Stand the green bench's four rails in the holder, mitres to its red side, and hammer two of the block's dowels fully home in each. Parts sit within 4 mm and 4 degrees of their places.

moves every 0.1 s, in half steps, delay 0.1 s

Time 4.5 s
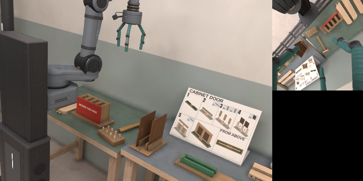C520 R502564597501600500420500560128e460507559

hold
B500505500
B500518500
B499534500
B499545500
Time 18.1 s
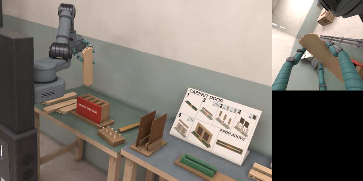C520 R446593636561530427421523443084e406531647

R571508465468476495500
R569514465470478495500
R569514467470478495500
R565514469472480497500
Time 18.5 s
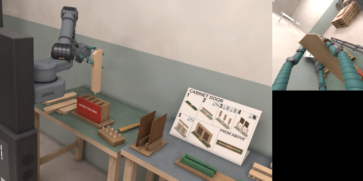C520 R462595628574510434433510426084e409535649

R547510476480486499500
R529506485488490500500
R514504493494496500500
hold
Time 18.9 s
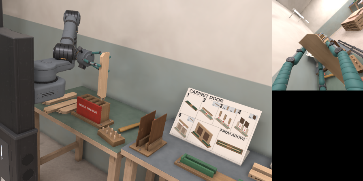C520 R471597623581500441441500419084e412540651

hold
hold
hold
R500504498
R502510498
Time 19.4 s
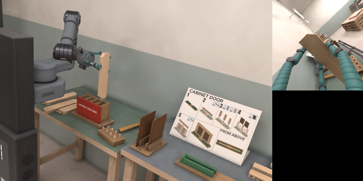C520 R471597623581500441441500419084e413540652

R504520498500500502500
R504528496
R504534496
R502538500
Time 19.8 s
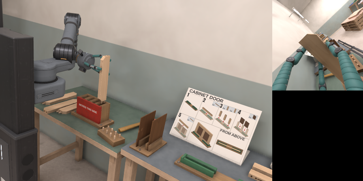C520 R472602623581500441441500419084e413544654

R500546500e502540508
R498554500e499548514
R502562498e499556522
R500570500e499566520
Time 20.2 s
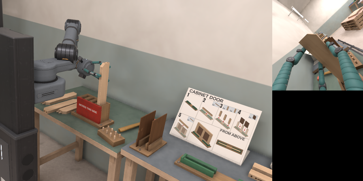C520 R472613623580500441441500420084e413553657

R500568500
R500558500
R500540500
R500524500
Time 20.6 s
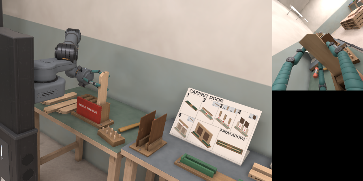C520 R472627623580500441441500420084e412568661

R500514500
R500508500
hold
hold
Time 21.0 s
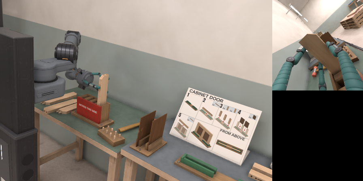C520 R472630623580501441441500420084e412571662

hold
R498500500500498500516
R498502500
R496502500
R490504504
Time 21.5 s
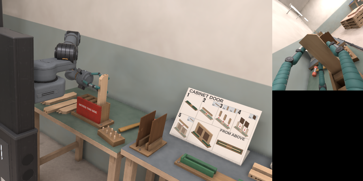C520 R471630623581500441441500419091e412572662

R471504521502502502500
R453504536504504502497
R448512542512510502500
R452522544520514503500
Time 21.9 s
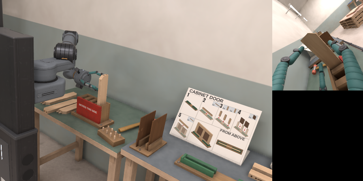C520 R466631627580502440440501420100e407572663

R458530544526518505500
R460532542530522505500
R460534544532522505500
R460534544532522507500
